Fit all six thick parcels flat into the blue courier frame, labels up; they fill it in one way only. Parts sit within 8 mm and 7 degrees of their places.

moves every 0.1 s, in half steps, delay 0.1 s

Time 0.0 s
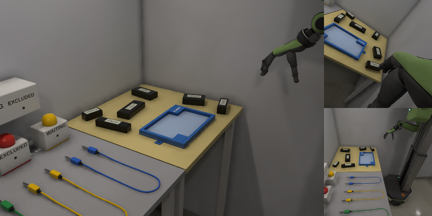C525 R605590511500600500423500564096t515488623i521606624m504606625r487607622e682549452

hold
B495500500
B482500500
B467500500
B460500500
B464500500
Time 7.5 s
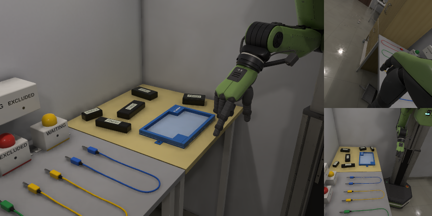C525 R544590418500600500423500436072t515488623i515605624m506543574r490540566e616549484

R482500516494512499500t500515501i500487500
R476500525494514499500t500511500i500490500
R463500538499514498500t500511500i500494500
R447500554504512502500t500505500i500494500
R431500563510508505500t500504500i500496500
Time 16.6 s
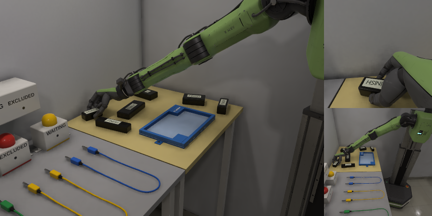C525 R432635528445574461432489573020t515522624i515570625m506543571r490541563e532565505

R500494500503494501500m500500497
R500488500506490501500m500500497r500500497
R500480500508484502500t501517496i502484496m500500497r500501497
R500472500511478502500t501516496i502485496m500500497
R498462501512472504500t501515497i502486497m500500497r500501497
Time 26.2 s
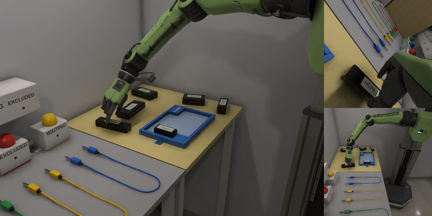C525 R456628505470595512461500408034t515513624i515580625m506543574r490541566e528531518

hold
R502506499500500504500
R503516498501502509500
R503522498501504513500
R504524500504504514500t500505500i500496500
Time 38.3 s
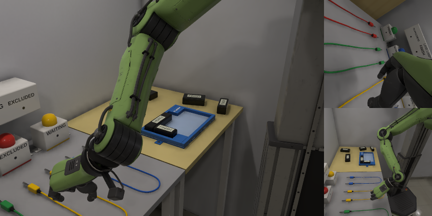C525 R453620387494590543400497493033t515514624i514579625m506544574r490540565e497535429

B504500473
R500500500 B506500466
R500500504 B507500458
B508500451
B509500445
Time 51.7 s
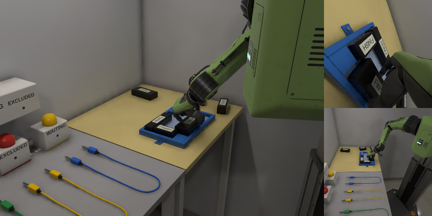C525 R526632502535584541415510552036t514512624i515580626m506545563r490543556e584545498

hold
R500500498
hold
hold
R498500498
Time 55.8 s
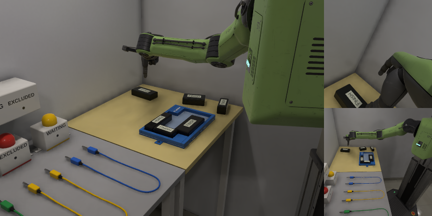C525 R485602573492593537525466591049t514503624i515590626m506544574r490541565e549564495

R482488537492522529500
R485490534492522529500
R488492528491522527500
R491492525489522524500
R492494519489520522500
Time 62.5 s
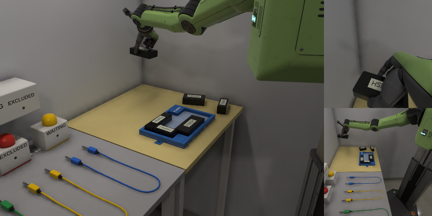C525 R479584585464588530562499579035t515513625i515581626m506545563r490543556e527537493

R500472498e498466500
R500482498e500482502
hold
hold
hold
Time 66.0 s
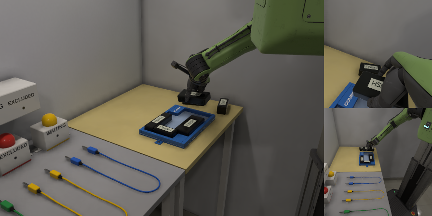C525 R530617529477592531550484585035t515513625i515581626m506545563r490543556e588535488

R505532495489502522500
R502522500493502517500
R502514498494500511500
R502508498497500505500
hold
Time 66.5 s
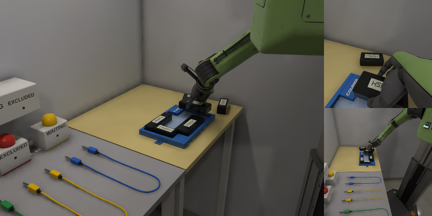C525 R531623527462590524553500585035t515513625i515581626m506545563r490543556e592534487

hold
hold
R498504498
R500516498e500518500
R500532500e500532502
R500540500e500540502
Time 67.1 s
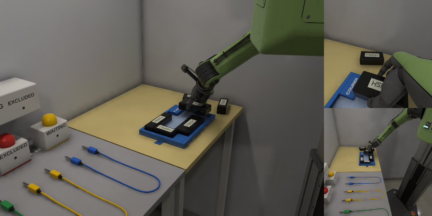C525 R531625527462590523553500585035t515513625i515581626m506545563r490543556e592536486

R500534500e500534502
R500518498e500520500
hold
hold
hold
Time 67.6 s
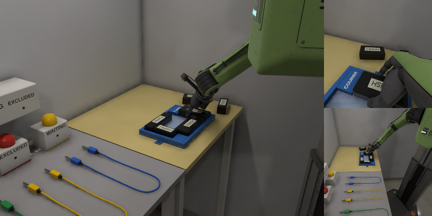C525 R531632527462590524553500585035t515513625i515581626m506545563r490543556e592543487

hold
R500500500
R502500502t500509499i501491499
Rt500503500i500497500
Rt500499500i500501500
Rt500498500i500502500
Rt500497500i500503500
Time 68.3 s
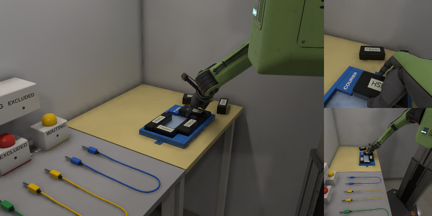C525 R532632528462590524553500585037t515512625i515582626m506545563r490543556e592543487

Rt500496500i500504500
Rt500493500i500506500m500499505r500498504
Ri500504500m500499506r500499505
Rm500500506r500500506
Rm500500506r500499506
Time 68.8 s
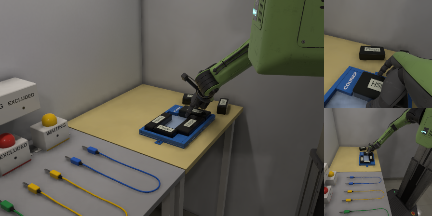C525 R532632528462590524553500585046t515505625i515589626m506544567r490542559e592543487

Rm500500505
Rm500500504r500498503
Rt500499500i500501500m500500502r500499502
R500496500500496498500
R500492500501492496500
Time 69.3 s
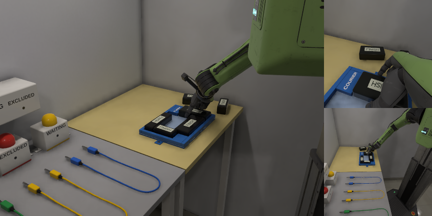C525 R532632528462590524553500585048t515504625i515589626m506544574r490540566e592543487

R498484500501486494500
R498478500502482492500
R501472504504480489500
R501466515507480485500
R504468542511480484500
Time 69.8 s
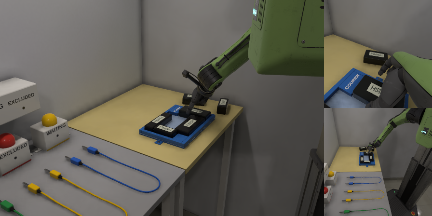C525 R532627528465591521541495591049t515503625i515590626m506544574r490540566e591535491

R506474571513482484500
R512484590512488490500
R517492599509494496500
R521498600504496501500
R520500596499496506500
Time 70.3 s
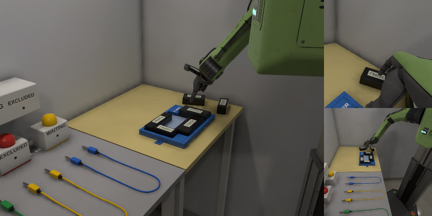C525 R534622547472593525527483595049t515503625i515590626m506544574r490540566e585525498

R514506580493496513500
R511512559489496516500
R507516534487494516500
R503518515487492516500
R499514504489492512500
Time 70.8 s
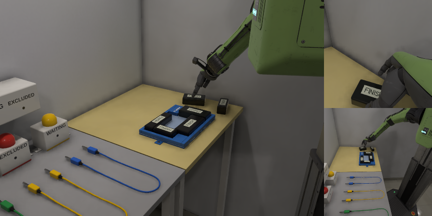C525 R538625565460590516523494597049t515503625i515590626m506544574r490540566e585529496

R500508500492494509500
R500504500
hold
hold
hold
R500514498500500502500
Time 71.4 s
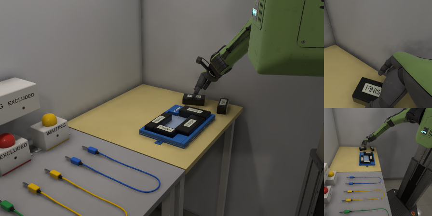C525 R538626565455589510520499598049t515503625i515590626m506544574r490540566e585532495

R500526498t500503500i500497500
R500528500502500502500t500511500i500489500
R498520502
R498510500t500503500i500496500
Rt500508499i500492499m500500498r500501498
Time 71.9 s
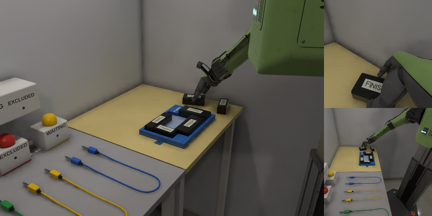C525 R538631565453588510520499598037t515511625i515582626m506544574r490540566e585540491

Rt501514498i501486498m500500497r500500497
Rt501515498i501485498m500500497
Rt501518498i501482498m500500497r500500497
R500500500m500500497r500500497
Rt501517498i502484498m500500497
Rt501515498i502485498m500500497r500501497
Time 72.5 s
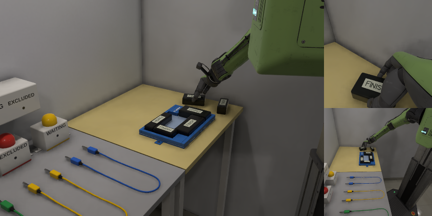C525 R538632565453588510520499598035t515512624i515580625m506544569r490540562e585540491

Rt500512499i501488499m500500497
R500490498i500489499m500500497r500501497e500490500
R500474498t500511499i500490499m500500497r500501497e500474500
R500462500e500462500
R500460498t501510499m500501498r500501499e500462500
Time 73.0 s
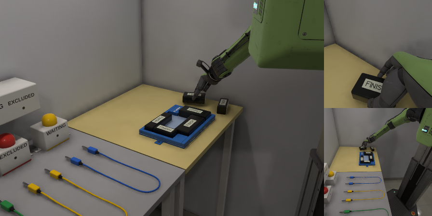C525 R538628565453588510520499598035t515512624i515580625m506544564r490542557e585538491

R500470498i501490499r500501499e500472500
hold
hold
hold
hold
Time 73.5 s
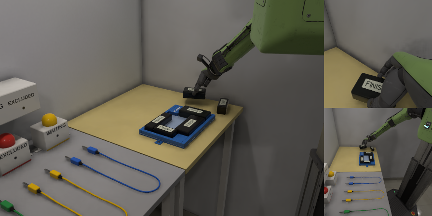C525 R538624565453588510520499598036t515512624i515580625m506545563r490543556e585532491

hold
R500494500500494498500
R500490500501488494500
R500486502502482492500
R498484500502478492500
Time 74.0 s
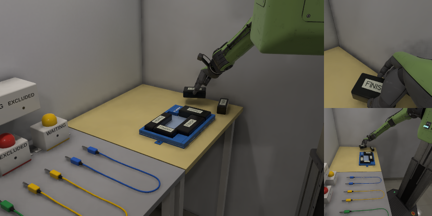C525 R538623565455589508515498599036t515512624i515580625m506545563r490543556e585531492

R496480497500472490500
R495478493500468488500
R491478486498466489500
R485484474496464491500
R481490464494464491500
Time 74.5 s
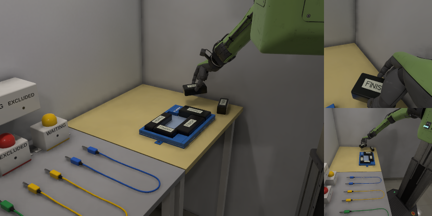C525 R537618563463593496487499599036t515512624i515580625m506545563r490543556e585523495

R478492457491464492500
R471494449491464494500
R467496442490464498500
R464500434488464500500
R464500427487464502500
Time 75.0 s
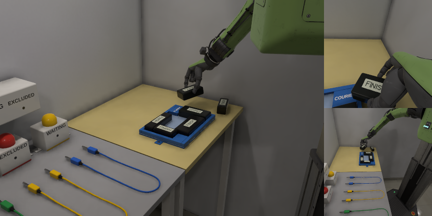C525 R531617551472594480458506591036t515512624i515580625m506545563r490543556e583517498

R463500419487466504500
R462498415486466507500
R463498409488466510500
R464498405489466512500
R466500403491468515500
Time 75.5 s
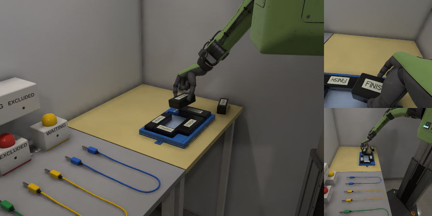C525 R520617526478589460429513569036t515512624i515580625m506545563r490543556e582515499

R467502410495472515500
R472508427501480515500
R480514447507488514500
R489516471510494510500
R496514489509498506500
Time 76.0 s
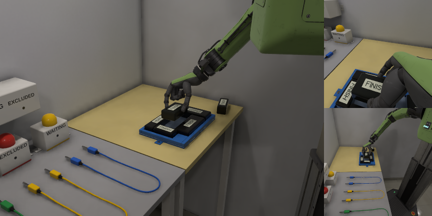C525 R513619507475586456416503554036t515512624i515580625m506545563r490543556e587521496

R500510498
R502504500502500500500
hold
hold
R500498502t500510499
R499498504502498500500
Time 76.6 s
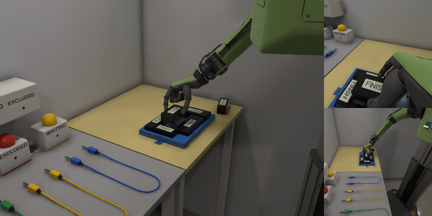C525 R513621506474587459415499553036t515512624i515580625m506545563r490543556e589524494

R499498504
hold
hold
hold
R500504500
R500518500e500518500
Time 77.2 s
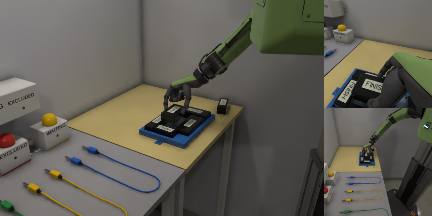C525 R513620507474588460415499553036t514512624i515580625m506545563r490543556e588524494

R500532500e500532500
R500540500e500538502
R500534500e500534502
R500518500e500518502
hold
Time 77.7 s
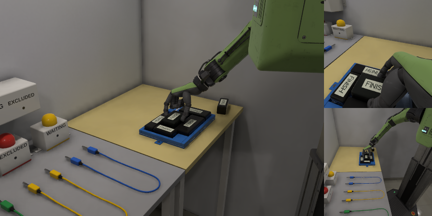C525 R513628507474588459415499553036t514512624i515580625m506545563r490543556e588532494

hold
hold
hold
R499500496
R495500493
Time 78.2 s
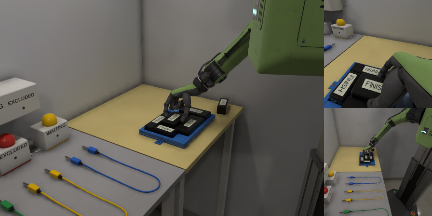C525 R513628507474588459415499553036t515512624i515580625m506545563r490543556e588532494

R496500491
R495500493500502500500
hold
hold
hold
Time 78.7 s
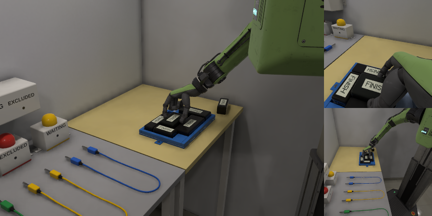C525 R512628506474588460415499553036t514512624i515580625m506545563r490543556e588532494

R500500498498500500500t500506500i501495500
R500498498t500501500i500501500
Rt500498500i500501500
Rt500497500i500503500
Rt500496500i500503500
Rt500493500i500507500m500499503r500499502
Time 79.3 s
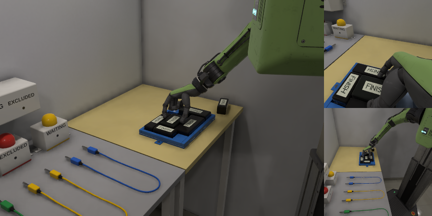C525 R512628505474587459415500553040t514509624i515582625m506545563r490543556e588532494

Rt501495500i500506500m500499507r500498506
R500498500t501497500m500498507r500498508
R500490500t501500500m500499507r500498506e500488502
R500472500m500500505r500499504e500472500
R500456498r500500503e498456502
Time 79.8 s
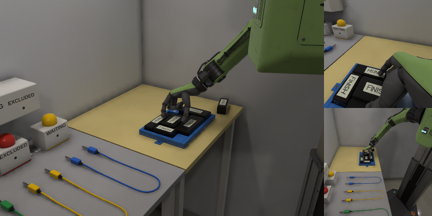C525 R512627506474587459415500553047t515504624i515589625m506543571r490540564e588531494

R500446498e497446505
R500442498m500500501e495442507
R502446498e495446505
R502452498e500454502
R502464498e505466493
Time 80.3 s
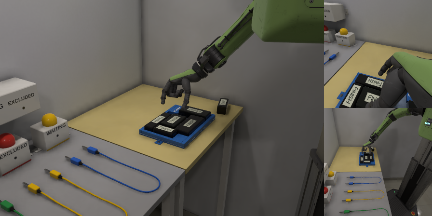C525 R512613505475587458415501552047t515504624i515589625m506543574r490540566e587518495

R502480498e505482495
hold
hold
hold
hold
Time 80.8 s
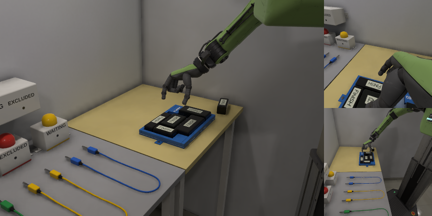C525 R512610505474587459415500553047t515504624i515589625m506543574r490540566e588513494

R504498503504496501500t500503500i500498500
R509500506508490502500t500506500i500496500
R514502511510486500500i500496500
R523504519512484500500t500505500i500495500
R536506532517480497500t500504500i500495500
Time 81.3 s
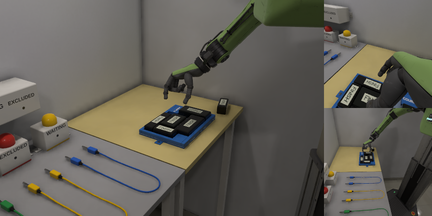C525 R514610507476589461412497548041t515509624i515586625m506543574r490540566e588513494

R551510543522480494500t500501500i500499500
R563514553524482491500t500506500i500495500m500500499r500500499
R571516561527486489500t500501500i500498500m500501500r501500500
R574516566525492487500t500505500i500494500
R575516564526496485500t500499500i500501500m500500501r500500501
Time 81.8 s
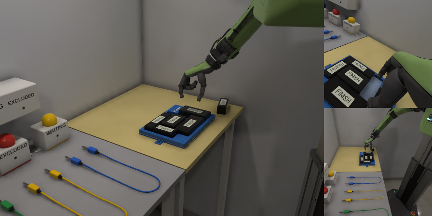C525 R530614521488597479405495531033t515514624i515580626m506544574r490540566e589511495

R577516562526498485500
R579514563526498485500
R578514560525500487500
R578514559525502487500
R576516558527502485500
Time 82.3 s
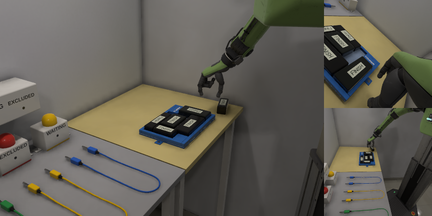C525 R549617537500600499404500529034t515514624i515580626m506544575r490540566e591513493

R571516555527502485500
R554520544525500489500
R539524530522500492500
R521526516519498496500
R507524504513496498500
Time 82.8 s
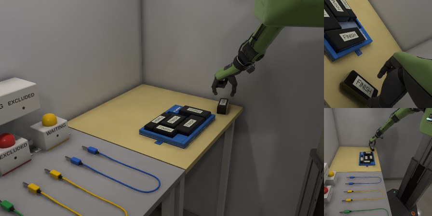C525 R566622551511597521405504531034t515514624i515580626m506543575r490540566e593520489

R500514500506496499500
R498506500
hold
R500500500500500500500
R500502500
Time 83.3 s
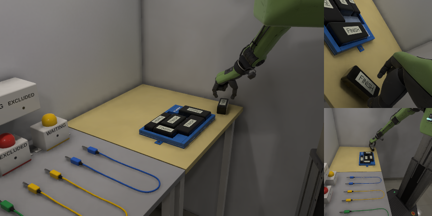C525 R567626552511596528404503529034t515514624i515580626m506543575r490540566e592525486

R500512500504500503500
R500524498507502504500t500504500i500496500
R498526498507502504500t500511500i500489500
R498520498506500501500t500505500i500495500m500500499r500500499
R500510500t500501500i500498500
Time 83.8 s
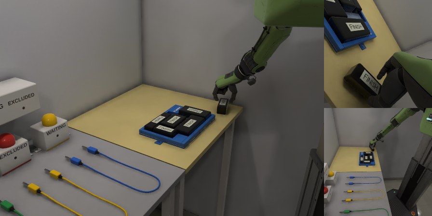C525 R567630552509595531404499530028t515517624i515576626m506543575r490540566e589530483

Rt500503500i500496500
R500500500500500500500t500503500
Rt500504500m500500501r500500501
Rt500504499i500495499m499500500r500499500
Rt501511498i502488497m500500497r500500498
Rt501515497i502484496r500500497
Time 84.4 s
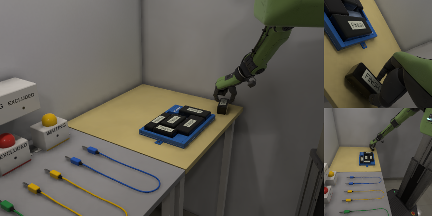C525 R567631552509594533404499529021t515521624i515571626m506543574r490540566e588532483

Rm500500497r500500497
R500498500500498500500t502516496i502485496m500500497r500500497
R500494500500494498500m500500497r500500497
R500490500503488495500m500500497r500500497
R500482498504482493500t501514497i501486497m500500497r500501497
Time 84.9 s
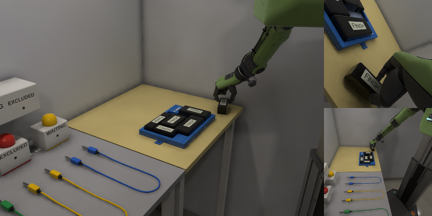C525 R567630552509594533404499528020t515522624i516570625m506544569r490540561e589532483

R500474498502478492500
R500464500502472490500m500500497r500501497
R498458500500468490500
R491454496498466491500t500513498i502487497m500501498r500501498
R481454492497464493500t500512498m500501498
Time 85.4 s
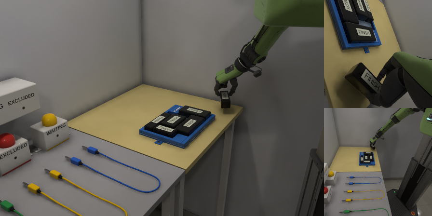C525 R567622552508592537400508503020t516522624i515570625m506544564r490541557e592522487

R464458485495462495500t500511498i501488497r500502499
R449460480494464499500t501510498i501489498m500501499
R440462474491464502500t501509498i501490498
R437462469491464502500i502491498
R433464466491464504500t500508498i501492498
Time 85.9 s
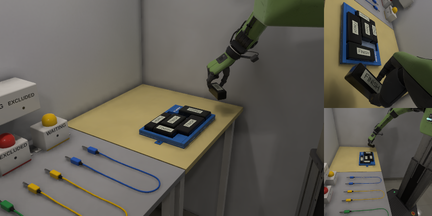C525 R554611547498594533405509469021t515522624i515570626m506545562r490543556e590510495

R428464463491464506500t500509498
R423464458491464506500t501512498i502489498
R421462456493464507500t501515497i502485497
R419462455492464509500t501516497i502484496
R421462456494464509500t501517496i502482495
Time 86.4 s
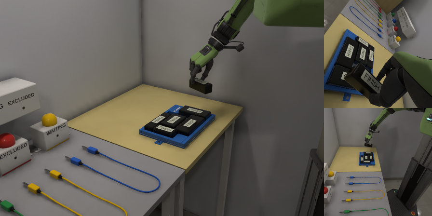C525 R534602536483596523421501439021t515522624i515570626m506545563r490543556e581501501

R425464458498464508500t501516497i502484496
R432468462503466507500t501514497i502486496
R447476469503472505500t501513497i502487497
R464482478505478503500i501488497
R478488487506484501500t501512498
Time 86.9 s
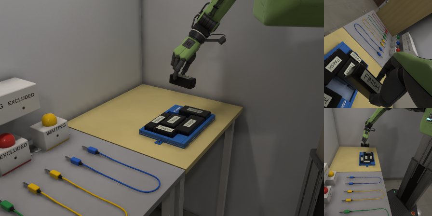C525 R516594526472594517442498419021t515522624i515570625m506545563r490543556e571494504

R487492493504488501500t501513497
R495496495t501514497i502487497
R498500498500498500500
hold
R500500500
hold
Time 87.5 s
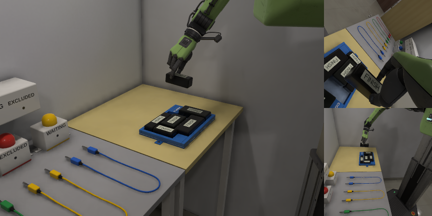C525 R514593525470594517448500415021t515522624i515570625m506545563r490543556e567491505

R500508500e498506500
R500522500e498520500
R500536500e498536500
R498548502e500542500
R498558502e502548498
R498556500e502546500
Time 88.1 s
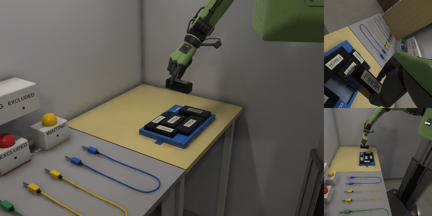C525 R514600524471594518448500415021t515522624i515570625m506545563r490543556e568498505

R500550502498498500500e500546500
R498550502e500544500
R498550502498498500500e500544500
R498550502e500544500
R497544504e498544500
